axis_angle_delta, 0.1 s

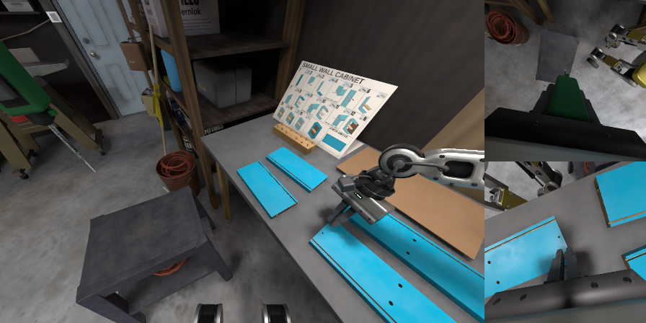R 325 -249 46, -14 31 -94, 91 42 0, 6. L 360 327 384, 1 1 -100, -90 -43 -1, 42. Base. Head 0 44. Camera 122 0 463, 72 0 -70, 0 -100 0

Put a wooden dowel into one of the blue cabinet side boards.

right position: 0.0 0.0 -0.3; rotation: -0.63 -0.06 -0.78 0.1; gripper: 0.0
left position: 0.0 0.0 0.1; gripper: 3.2
base: 0.0 0.0 0.0
